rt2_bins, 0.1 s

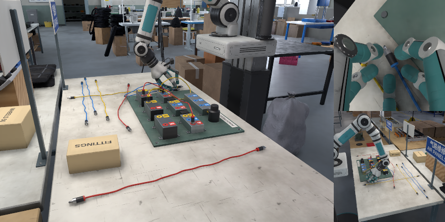R 349 24 31, -63 14 -77, 75 -17 -64, 34, tips 0 -26 145, 23 -8 144, 14 20 144, -14 19 144, -23 -7 144. Base. Camera 818 1245 437, -31 -87 -39, -94 34 0

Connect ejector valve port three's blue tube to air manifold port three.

0 129 128 126 128 128 128 201 128 131 128 126 129 128 126 126 128 129 125 128 131 129 128 128 128 128
